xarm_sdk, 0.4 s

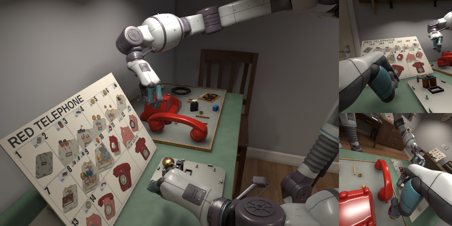R 703 -294 114, 1 1 -100, -20 98 1, 26, tips 24 26 134, 25 90 136, 9 55 93. L 773 83 55, 14 -70 -69, -71 42 -57, 0, tips 30 -53 101, 26 -59 153, 8 -54 93. Base. Camera 924 523 503, -31 -84 -44, -94 34 1
right.set_servo_cartesian([703.3, -294.2, 114.3, 179.4, 0.6, -168.6])
right.set_gripper_position(188)
right.move_thumb(24.2, 25.7, 133.6)
right.move_index(24.8, 90.5, 135.6)
right.move_middle(8.7, 54.5, 92.9)
left.set_servo_cartesian([772.8, 82.8, 55.2, -140.5, -25.9, -140.5])
left.set_gripper_position(0)
left.move_thumb(29.6, -52.7, 101.0)
left.move_index(26.0, -58.6, 153.2)
left.move_middle(8.4, -54.0, 93.3)
base.move(0.0, 0.0, 0.0)

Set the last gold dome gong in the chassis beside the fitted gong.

right.set_servo_cartesian([764.5, -309.3, 98.8, 180.2, 0.3, -157.6])
right.set_gripper_position(187)
right.move_thumb(24.3, 25.6, 133.6)
right.move_middle(8.7, 54.5, 93.0)
left.set_servo_cartesian([772.6, 83.3, 55.7, -140.4, -25.9, -140.6])
left.move_thumb(29.6, -55.1, 100.1)
left.move_index(25.3, -60.8, 153.6)
left.move_middle(8.3, -54.0, 93.2)
base.move(-0.1, 0.3, 0.0)
